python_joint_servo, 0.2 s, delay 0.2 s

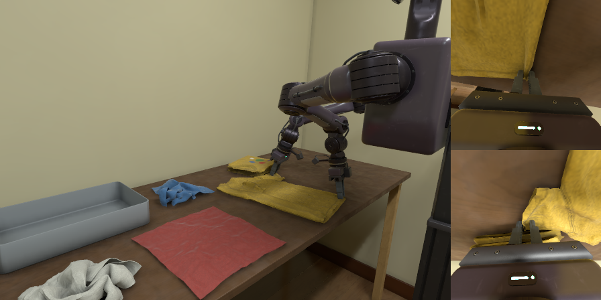R joints 69 32 -92 68 -52 -20 110, 628 -174 817, 34 6 -94, -17 99 0, 15. L joints 77 -17 -113 77 -65 4 15, 278 -158 816, -20 -4 -98, 17 -98 0, 11. Torso joints 770. Base. Camera -195 935 1271, 70 -67 -25, -69 -73 2
right.servo_j([1.208, 0.552, -1.598, 1.191, -0.909, -0.344, 1.916])
right.gripper.move(0.015)
left.servo_j([1.352, -0.301, -1.976, 1.339, -1.140, 0.068, 0.260])
left.gripper.move(0.011)
torso.move(0.770)
base.move(0.000, 0.000, 0.000)

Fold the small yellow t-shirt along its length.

right.servo_j([1.202, 0.538, -1.597, 1.187, -0.910, -0.349, 1.922])
right.gripper.move(0.008)
left.servo_j([1.351, -0.282, -1.978, 1.362, -1.140, 0.063, 0.262])
left.gripper.move(0.006)
